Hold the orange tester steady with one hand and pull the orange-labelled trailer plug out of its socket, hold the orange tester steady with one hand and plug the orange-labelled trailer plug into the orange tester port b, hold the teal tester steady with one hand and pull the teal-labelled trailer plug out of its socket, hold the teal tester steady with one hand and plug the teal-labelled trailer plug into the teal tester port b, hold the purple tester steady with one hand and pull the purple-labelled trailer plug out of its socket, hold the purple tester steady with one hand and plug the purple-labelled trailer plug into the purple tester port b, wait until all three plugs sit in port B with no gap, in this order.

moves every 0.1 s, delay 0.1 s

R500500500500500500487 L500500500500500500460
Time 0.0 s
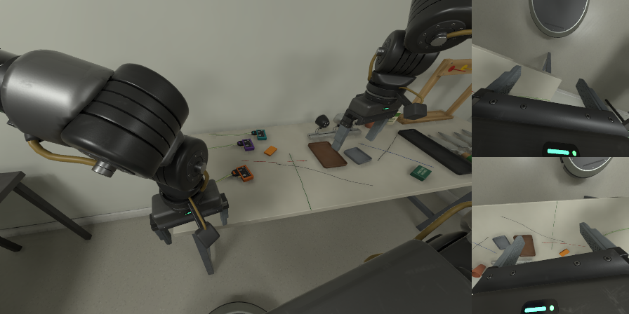C543 R584573343500600500406500466110e623489295 L483593291500600500406500466110e425501290 E480543

R501500500500500502500 L499500501500497500460
R502501499500500504500 L497500503500492499460
R504504499500499510500 L493500507499482498460
R506507499501498516500 L488500512497472497463
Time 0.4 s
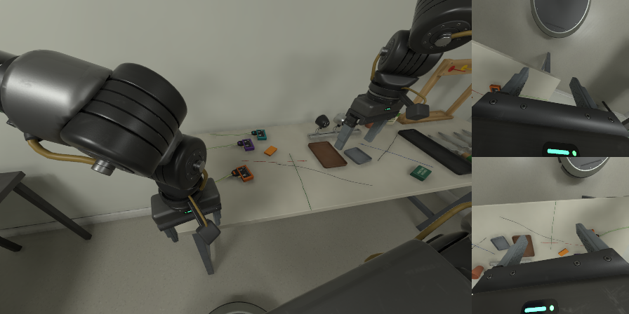C543 R586574343491600500407492465097e628492293 L481593293502600499413501451070e423502290 E480543

R504512499501496522500 L484500516496463497500
R499516500502493525500 L481501518495456496500
R492519501502491527500 L479502518495453497500
R484519503503490527500 L477503516494452498500
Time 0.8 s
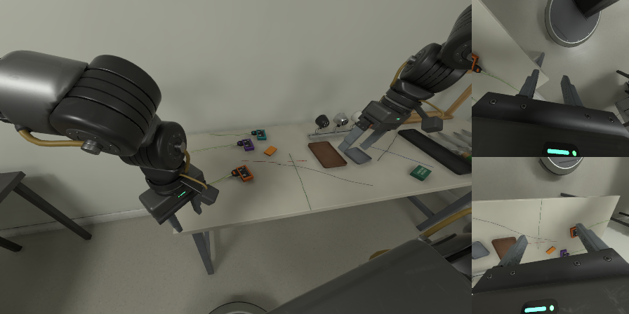C543 R584580343458591500419462456097e644514288 L474593300508600495455500411045e411508289 E480543

R476519505504488527500 L478504514495453499500
R469519507505487526500e512562508 L479505511495453501500e480508495
R462519508505486525500e503559515 L483506506497454504500
R457518508505485524500e494571526 L487506502499455506500e502493497
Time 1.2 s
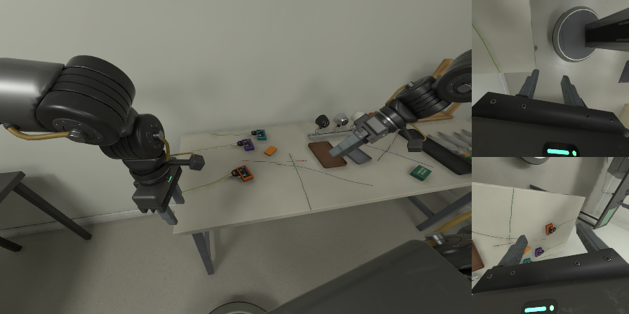C543 R572588345430571494446441440097e651540291 L466595303509599495517494402045e403511288 E480543

R452515509505484523500e484581536 L491505499501456508500e510487498
R450513509505484521500e476569537 L492504501502457509500e515488500
R446509509506483518500e470550538 L491503503502456508500e512492501
R445508506506484516500e468536537 L488503507503454506500e509489497
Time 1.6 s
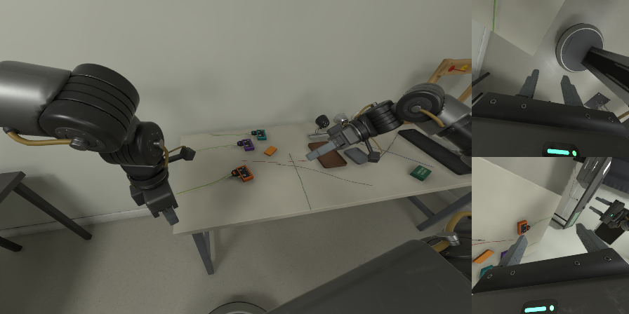C543 R554592348416552483475435428097e642567305 L463597304500600500564500423045e407507287 E480543

R445505505506484514500e466529536 L484502511502453503500e502491495
R445504504505485513500e463524536 L482502513502452501500e494498496
R446503503506485511500e461516536 L483503515501452499500e487507498
R446503502506485510500e459512535 L482503516501451498500e484510499
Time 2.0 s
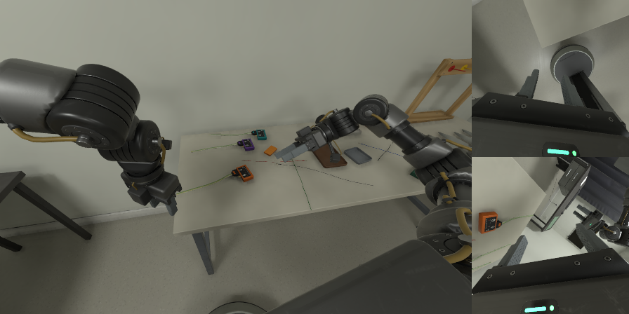C543 R530594350414537465506440420097e628576320 L456598309498600501599502486045e405506286 E480543

R447502500507485509500e456509534 L482504516500451498500e484511499
R447502498507485508500e456502532 L483503515500452498500e485511499
R447502497508486506500e454498531 L485504514500452498500e489507498
R447502497508486505500e451494530 L487504514500452498500e492501496
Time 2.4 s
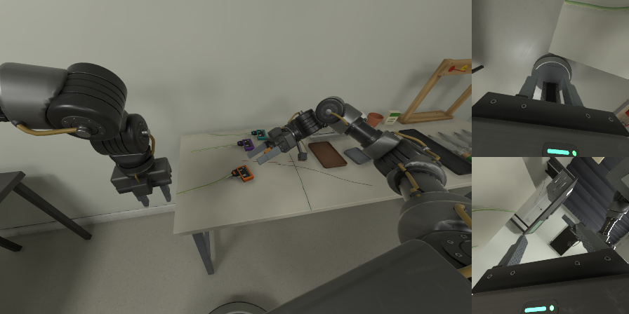C543 R512595349418533453526448419097e610578333 L451599315500600500591500542045e400510285 E480543

R448503495509485504500e450488529 L489503514501452498500e495500497
R448504494510485504500e447483527 L492503513501453499500e496505500
R448504493511485502500 L494503512500453499500e497509503
R448506493513485501500 L496503512500453499500e499509504
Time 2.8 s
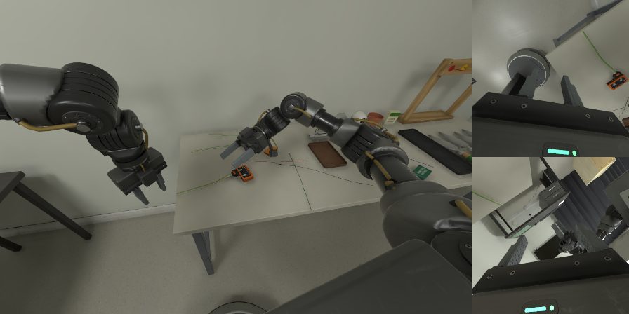C543 R492596347427535441545460420097e589572344 L447600320502600501547498588045e398512285 E480543

R450507493515484500500e439469518 L496503512500453500500e503501502
R451508493516484500500e437464514 L495503511501453500500e504498501
R453508494518483499500 L492502511501452500500e501501501
R455509495520483498500 L489502511500452499500e495507501
